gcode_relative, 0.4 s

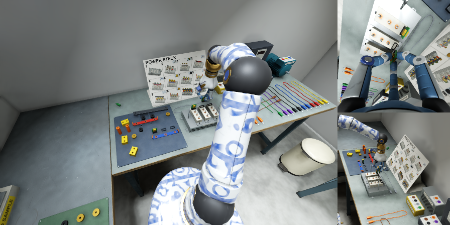R 542 -179 150, 0 1 -100, 99 10 0, 11, tips 0 -12 146, 12 7 146, -13 7 146. Base. Camera 17 135 691, 64 -13 -76, -20 -98 0

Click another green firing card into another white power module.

G91 G1 X0.4 Y0.0 Z-23.9 A0.0 B0.0 C0.0 S0.0
M100 (thumb) 0.0 -0.9 0.9
M100 (middle) -0.3 1.2 0.0
